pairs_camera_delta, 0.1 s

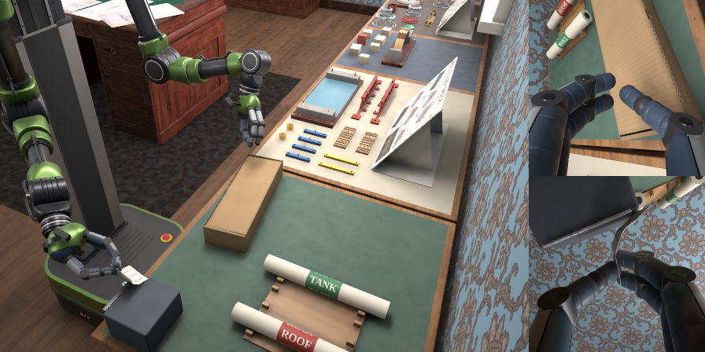R -324 195 903, 88 46 -12, 45 -74 50, 0, tips 0 -5 144, 12 6 146, -12 7 146. L -36 -103 1255, 12 96 -27, -52 29 80, 4, tips 0 11 146, 12 -10 146, -12 -10 147. Base. Camera 843, 2 -78 -62

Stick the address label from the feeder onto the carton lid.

R: position x=+7 y=-26 z=-3 rotation rx=+6.8 ry=+2.7 rz=-2.0 thumb thumb_x=+0 thumb_y=+27 thumb_z=-18 index index_x=+0 index_y=-25 index_z=-14 middle middle_x=+0 middle_y=-22 middle_z=-13 | L: position x=+0 y=+0 z=+0 grip=+1 thumb thumb_x=+0 thumb_y=+0 thumb_z=+0 index index_x=+0 index_y=+1 index_z=+0 middle middle_x=+0 middle_y=+0 middle_z=+0 | base forward=+0 left=+0 turn_left=+0.0
